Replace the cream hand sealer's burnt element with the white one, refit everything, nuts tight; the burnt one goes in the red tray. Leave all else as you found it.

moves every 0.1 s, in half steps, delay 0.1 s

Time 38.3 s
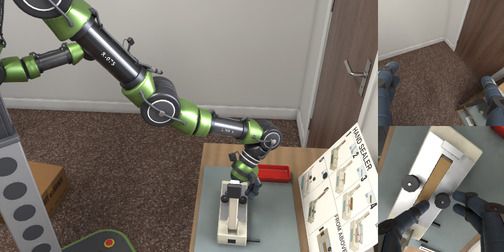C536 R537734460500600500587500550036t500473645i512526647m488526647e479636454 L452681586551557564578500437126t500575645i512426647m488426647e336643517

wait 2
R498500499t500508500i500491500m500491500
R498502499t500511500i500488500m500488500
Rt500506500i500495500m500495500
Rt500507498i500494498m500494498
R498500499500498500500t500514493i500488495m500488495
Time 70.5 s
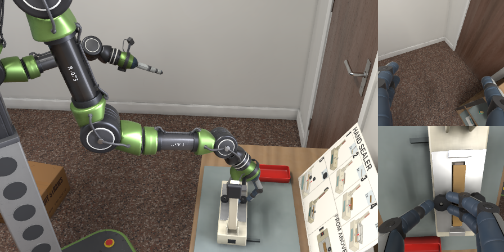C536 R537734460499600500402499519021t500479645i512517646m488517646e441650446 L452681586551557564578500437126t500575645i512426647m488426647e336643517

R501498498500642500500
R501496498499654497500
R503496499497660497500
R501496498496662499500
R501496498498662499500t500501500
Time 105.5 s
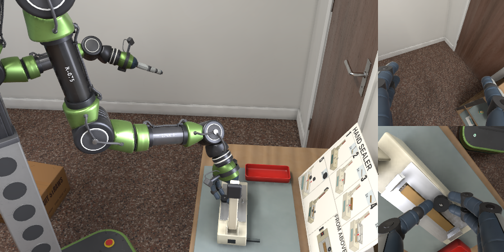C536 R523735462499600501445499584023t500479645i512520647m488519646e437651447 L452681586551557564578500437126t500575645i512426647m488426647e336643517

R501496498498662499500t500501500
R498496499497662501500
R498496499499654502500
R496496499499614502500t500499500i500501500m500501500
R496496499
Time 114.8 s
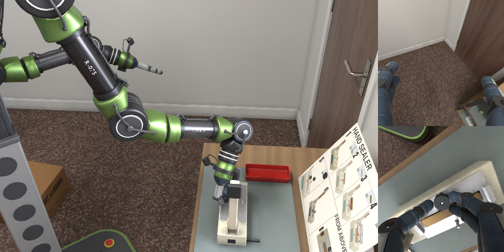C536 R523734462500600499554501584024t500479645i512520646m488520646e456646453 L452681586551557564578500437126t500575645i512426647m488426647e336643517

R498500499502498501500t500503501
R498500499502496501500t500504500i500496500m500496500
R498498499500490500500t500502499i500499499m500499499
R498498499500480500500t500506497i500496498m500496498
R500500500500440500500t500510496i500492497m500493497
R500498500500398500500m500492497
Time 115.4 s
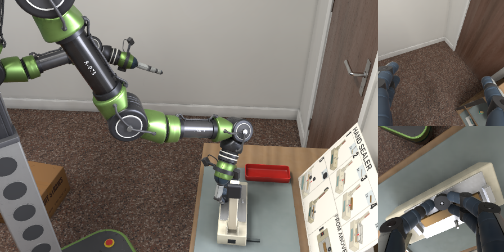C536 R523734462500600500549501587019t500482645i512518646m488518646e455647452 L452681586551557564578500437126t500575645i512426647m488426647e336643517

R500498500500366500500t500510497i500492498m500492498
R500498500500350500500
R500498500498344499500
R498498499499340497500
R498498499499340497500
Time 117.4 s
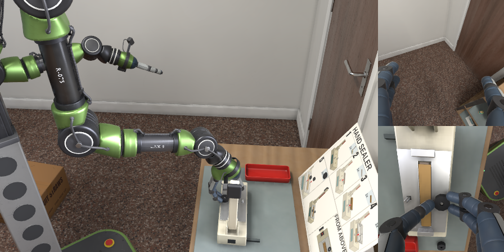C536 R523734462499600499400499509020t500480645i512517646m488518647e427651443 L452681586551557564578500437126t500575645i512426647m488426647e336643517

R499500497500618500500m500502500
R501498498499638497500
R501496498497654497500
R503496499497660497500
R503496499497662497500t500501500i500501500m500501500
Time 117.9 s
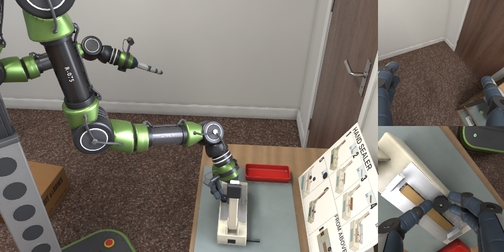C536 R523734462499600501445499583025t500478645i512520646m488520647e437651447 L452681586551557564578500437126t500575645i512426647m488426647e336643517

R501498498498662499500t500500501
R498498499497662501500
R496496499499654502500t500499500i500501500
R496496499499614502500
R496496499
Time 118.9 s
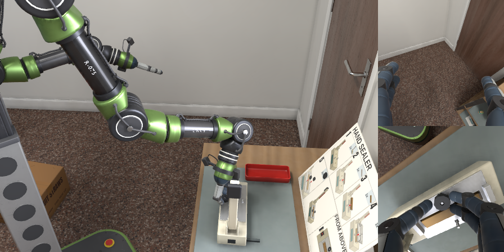C536 R523734462500600499554500584026t500478645i512521646m488521647e456646452 L452681586551557564578500437126t500575645i512426647m488426647e336643517

R498498499500496500500t500504500m500495500
R498498499500490500500t500504500i500496500m500495500
R498500499500480500500t500499500i500501500m500499500
R498500499500442500500t500504499i500497499m500497499
R500500500500400500500t500509497i500494498m500494498
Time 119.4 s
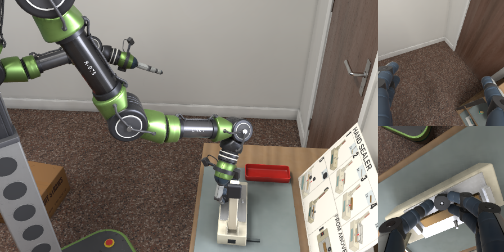C536 R523734462500600500545500589021t500480645i512519646m488518647e455647452 L452681586551557564578500437126t500575645i512426647m488426647e336643517

R500498500500366500500t500511496i500491497m500492497
R498498499500348500500
R498498499500342500500t500510496i500490497m500492497
R498496499498340499500
R498496499499340497500m500493498
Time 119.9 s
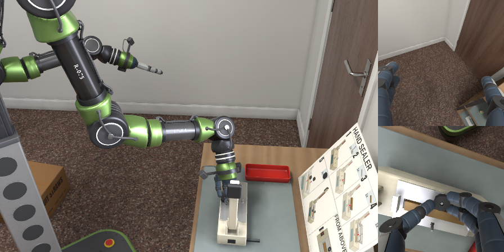C536 R523734462498600501452499588017t500482644i512517646m488515646e440650448 L452681586551557564578500437126t500575645i512426647m488426647e336643517

R498496499499342497500
R498496499499356496500
R498498499501370496500
R499498497501390496500
R501496498501422496500
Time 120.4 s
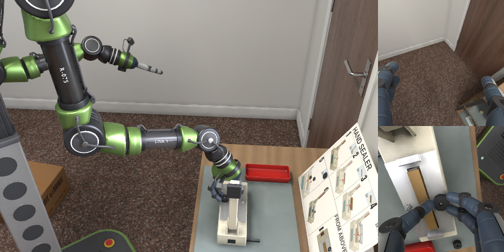C536 R523734462498600499401498512017t500481645i512517646m488514646e428651444 L452681586551557564578500437126t500575645i512426647m488426647e336643517

hold
hold
hold
hold
hold
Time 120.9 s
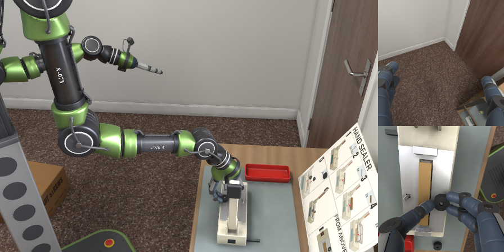C536 R523734462499600499400499493017t500482644i512517646m488515646e426651443 L452681586551557564578500437126t500575645i512426647m488426647e336643517

R501498498501504498500t500508497i500494498m500495498
R499498497501512498500t500503499i500498499m500498499
R499498497500540500500t500499500i500501500m500501500
R499498497500568500500t500498500i500502500m500502500
R499498497500594500500t500498500
R499498497501618498500
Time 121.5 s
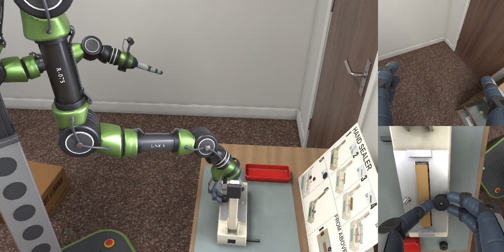C536 R523734462499600499401499515022t500479645i512518646m488517646e428651444 L452681586551557564578500437126t500575645i512426647m488426647e336643517

R501498498499638497500
R503496499499654497500
R503496499497660497500
R501496498497662497500
R501496498496662499500
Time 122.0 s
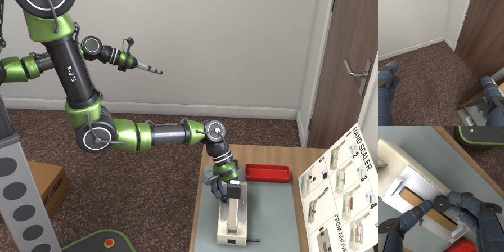C536 R523734462499600501445499583023t500478645i512519646m488518646e437651447 L452681586551557564578500437126t500575645i512426647m488426647e336643517

R499496497497662501500t500502500
R498496499499654502500i500501500m500502500
R496496499499614502500t500500501m500503500
Rt500499500
R496498499t500499500i500501500
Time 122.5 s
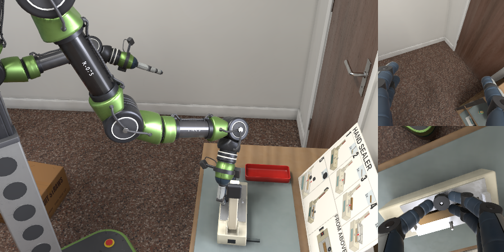C536 R523734462501600499548500588024t500479645i512520646m488520646e455647452 L452681586551557564578500437126t500575645i512426647m488426647e336643517

R498498499501510503500
hold
hold
R498500499500498500500t500503500i500496500m500496500
R498498499500496500500t500504500
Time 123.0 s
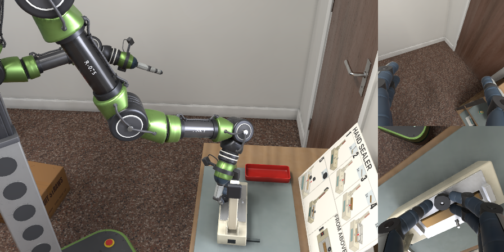C536 R523734462500600499554501584025t500478645i512521646m488521646e456646453 L452681586551557564578500437126t500575645i512426647m488426647e336643517

R498498499500490500500i500496500m500496500
R498498499500480500500t500499500i500499500m500500499
R498500499500440500500t500503499i500497499m500498499
R500500500500398500500t500505498i500495498m500497499
R500498500500366500500t500506498m500496499
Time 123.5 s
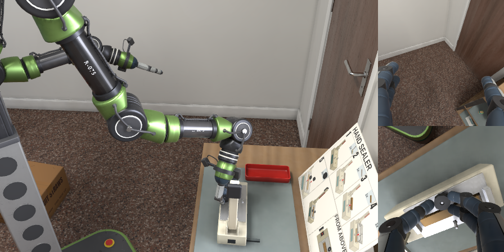C536 R523734462500600500539500592019t500481645i512518647m488517646e453647452 L452681586551557564578500437126t500575645i512426647m488426647e336643517

R498498499500350500500t500506498i500495498m500496499
R498498499500344500500t500507497i500494498
R498498499498340499500t500508497m500495498
R498498499499340497500t500509497i500493498m500494498
R498496499499342497500m500493498
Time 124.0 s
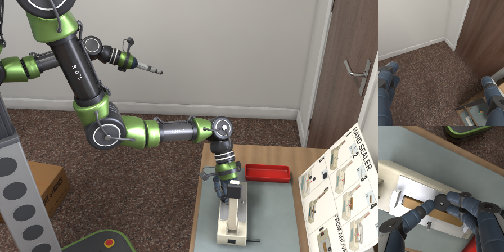C536 R524734462498600500452499588017t500482644i512517646m488516645e440650448 L452681586551557564578500437126t500575645i512426647m488426647e336643517

R498496499501356496500t500509497
R498496499501372496500
R498498499501390496500
R499496497501424496500
R499496497501456496500
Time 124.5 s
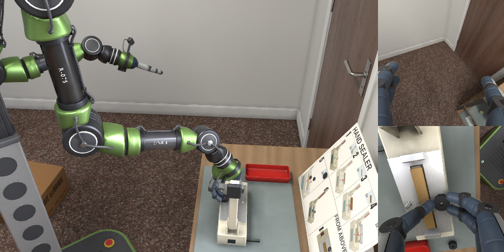C536 R523734462498600499400498506017t500482644i512516646m488515645e427651443 L452681586551557564578500437126t500575645i512426647m488426647e336643517

hold
hold
R499498497
hold
R498498499500500500500
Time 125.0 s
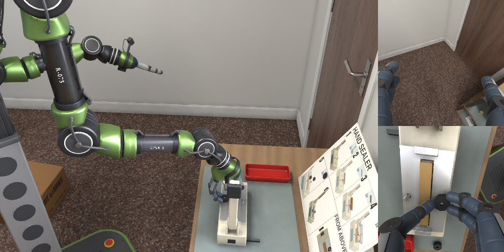C536 R523734462500600499400500492017t500482644i512516646m488516646e426651443 L452681586551557564578500437126t500575645i512426647m488426647e336643517

hold
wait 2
R499498497502506501500t500508497i500495498m500494498
R499498496502514501500t500503499i500498499m500498499
R497498495502542501500t500499500i500501500m500501500
R497498497500570500500t500498500i500502500m500502500
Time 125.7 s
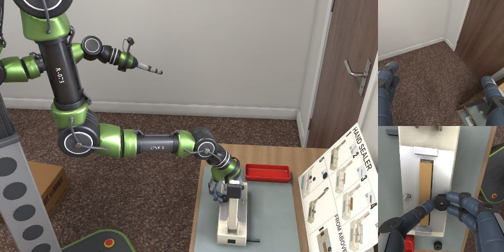C536 R524734462500600499400500496018t500482644i512517646m488516646e426651443 L452681586551557564578500437126t500575645i512426647m488426647e336643517

R499498497500596500500t500498500i500502500
R499498497501620498500
R501498496499638497500
R501498498499652497500
R503496499497660497500
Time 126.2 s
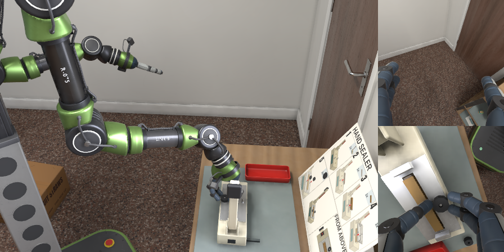C536 R523734462499600501421498562023t500479645i512519646m488518646e434651446 L452681586551557564578500437126t500575645i512426647m488426647e336643517

R503496499496662499500
R501496498498662499500t500501500
R498496499497662501500
R496496499497654501500t500501500
R496496499499614504500
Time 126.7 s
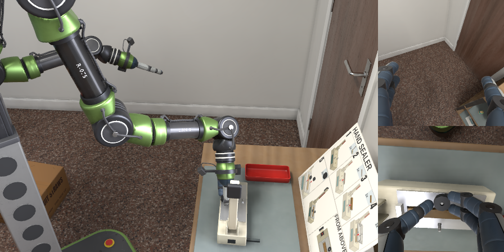C536 R523734462501600500518499598022t500480645i512519646m488518646e451648452 L452681586551557564578500437126t500575645i512426647m488426647e336643517

R496496499499566504500
hold
hold
R498498499500504500500
hold
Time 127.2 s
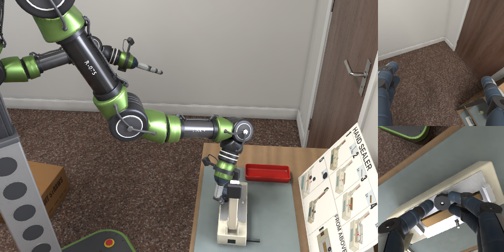C536 R523734462500600499554501584022t500480645i512519646m488519646e456646453 L452681586551557564578500437126t500575645i512426647m488426647e336643517

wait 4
Rm500498499
R497498501
hold
hold
R497498501500498500500t500503501i500496501m500502501
R497498501500496500500
R498498499500490500500t500501500i500499500m500499500
R498500499500478500500t500504498i500498498m500496499
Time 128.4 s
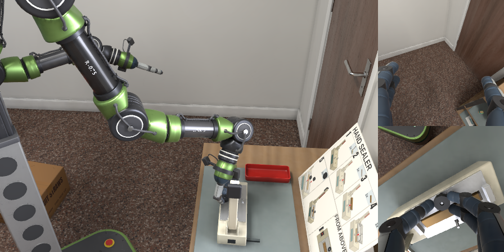C536 R523734462500600499554501584021t500481646i512518647m488520646e456646453 L452681586551557564578500437126t500575645i512426647m488426647e336643517

R498500499502440501500i500497498
R500500500502400501500t500506498i500495498m500494499
R500498500500366500500t500507498i500494499m500494499
R500498500500350500500t500509497i500494498
R498498499498342499500t500510496i500493498m500494498
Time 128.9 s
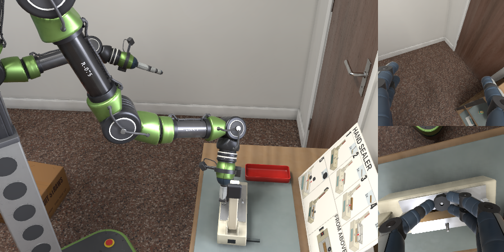C536 R523734462499600500503500600019t500481645i512517646m488517646e446649451 L452681586551557564578500437126t500575645i512426647m488426647e336643517

R498498499499340497500t500511496m500493498
R498498499499340497500t500512496i500493498
R497498501501342498500
R497498501501356498500
R497498501501372496500
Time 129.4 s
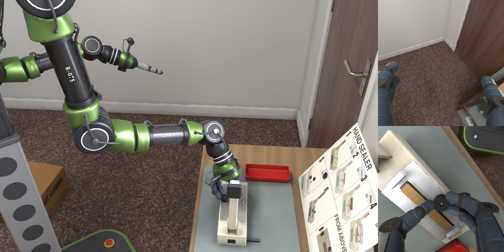C536 R523734462498600500414498551018t500481645i512515646m488516646e431651444 L452681586551557564578500437126t500575645i512426647m488426647e336643517

R498498499501390496500
R498498499501422496500
R498498499501456496500
hold
R498498499
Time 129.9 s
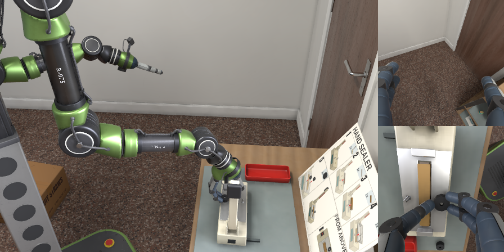C536 R523734462499600499400499494017t500482645i512516646m488517646e426651443 L452681586551557564578500437126t500575645i512426647m488426647e336643517

hold
Rt500508498i500496499m500495499
Rt500506498i500497499m500496499
R498498499500504500500t500502499i500499499m500498499
R498500499500512500500t500499500i500501500m500501500
R496500499500540500500t500498500i500502500m500502500
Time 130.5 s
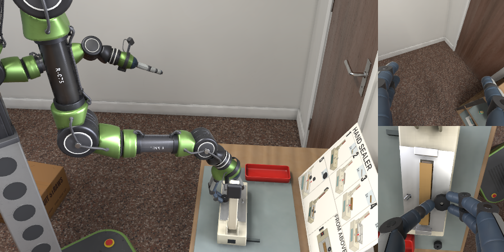C536 R523734462500600500400499494019t500481645i512517646m488518647e426651443 L452681586551557564578500437126t500575645i512426647m488426647e336643517

R498500499500568500500t500498500i500502500m500502500
R498498499500594500500
R500498500499618497500
R501498498499638497500
R501498498497652497500t500501499
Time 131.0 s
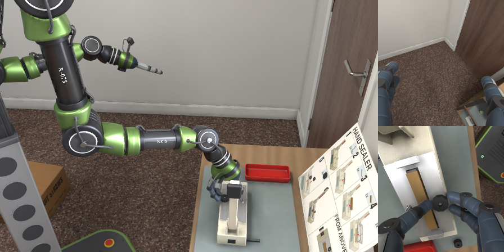C536 R523734462498600500411498545025t500477645i512519646m488520647e431651445 L452681586551557564578500437126t500575645i512426647m488426647e336643517

R501496496497660497500
R503496499497662497500
R501496498498662499500
R500496500497662501500
R498496499499654502500
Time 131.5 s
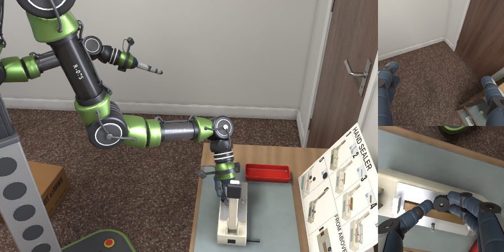C536 R523734462501600500496500600023t500479644i512519646m488520647e448649451 L452681586551557564578500437126t500575645i512426647m488426647e336643517

R498496499499614502500t500500501i500502500m500501500
R496496499499566502500
Ri500502500
Rt500499500m500501500
Rt500499500
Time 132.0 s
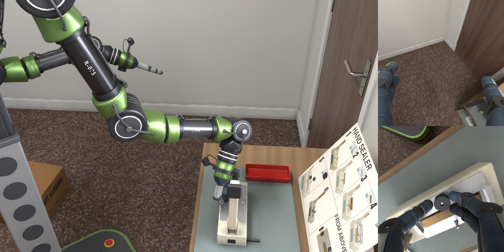C536 R523734462500600499554501584025t500479645i512521646m488521647e456647452 L452681586551557564578500437126t500575645i512426647m488426647e336643517

hold
Rt500503500i500496500m500496500
Rt500504500m500495500
R498500499500496500500t500504500i500495500m500495500
R498498499500490500500t500501500i500499500m500499500
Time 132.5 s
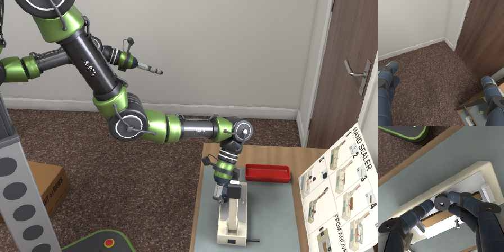C536 R523734462500600499554501584021t500480645i512518647m488518647e456647452 L452681586551557564578500437126t500575645i512426647m488426647e336643517

R498498499500478500500t500505498i500496498m500496498
R498500499500442500500t500509496i500493497m500493497
R500500500500400500500t500511496i500492497m500492497
R500498500500366500500i500491497m500492497
R500498500500348500500m500493498
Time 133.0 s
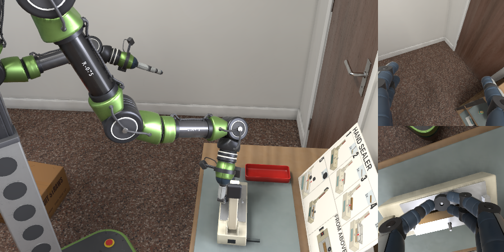C536 R523734462500600500514500599018t500482644i512517646m488516646e449648451 L452681586551557564578500437126t500575645i512426647m488426647e336643517

R498498499500342500500
R498498499498340499500m500494498
R498498499499340497500
R498498499499342497500
R498498499499356496500
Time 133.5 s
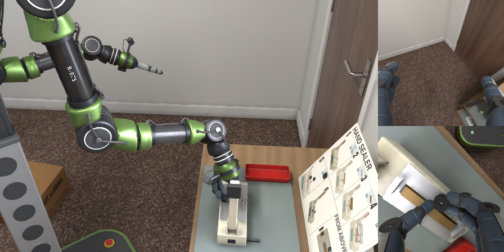C536 R523734462498600500420498560017t500481645i512517646m488515646e433651445 L452681586551557564578500437126t500575645i512426647m488426647e336643517

R498498499501372496500
R498498499501390496500
R498498499501424496500
R498498499501456496500
hold
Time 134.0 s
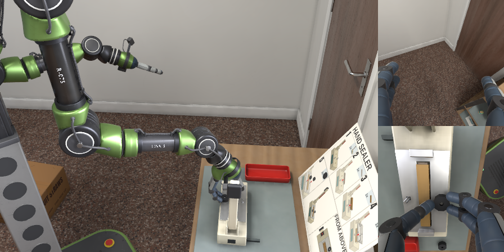C536 R523734462499600499400499496017t500481645i512517646m488515646e426651443 L452681586551557564578500437126t500575645i512426647m488426647e336643517

hold
Rt500507498i500495499m500497499
R498498499
Rt500505499i500496499m500498500
R498498499500504500500t500502499i500498499m500499499
R498498499500512500500t500499500i500500499m500500499
